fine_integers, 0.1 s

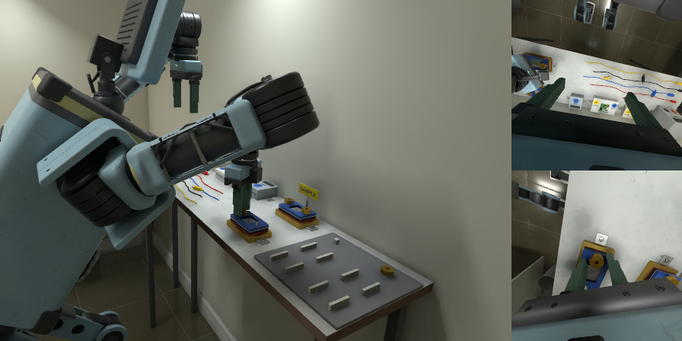R 424 -157 49, 0 0 -100, 85 52 0, 35. L 360 64 283, 0 0 -100, 0 100 0, 110. Base. Camera -10 -863 402, 53 80 -29, 84 -54 5
42410,-15651,4935,-15369,-27369,-29,3541,35989,6354,28328,2,31413,0,11000,0,0,0

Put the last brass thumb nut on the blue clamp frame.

42410,-15650,5035,-15406,-27340,-16,3541,35996,6353,28327,2,31414,0,11000,8,-6,0
